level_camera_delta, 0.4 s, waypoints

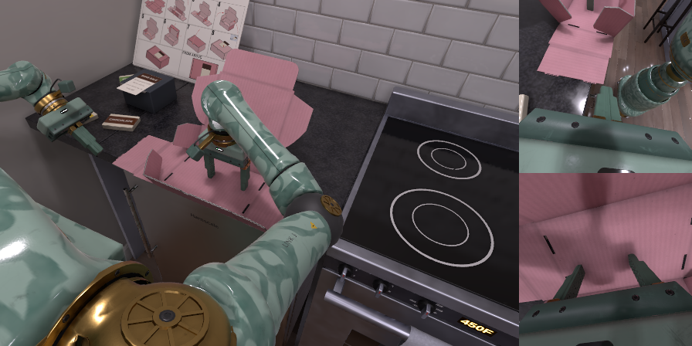R -60 533 546, 0 100 1, -90 0 44, 80. L -386 509 615, 67 67 -33, -45 1 -89, 0. Base. Camera 548, 2 68 73, 100 -3 0

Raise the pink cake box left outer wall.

R502510499499500500501 L513538503495490492501 B500500500
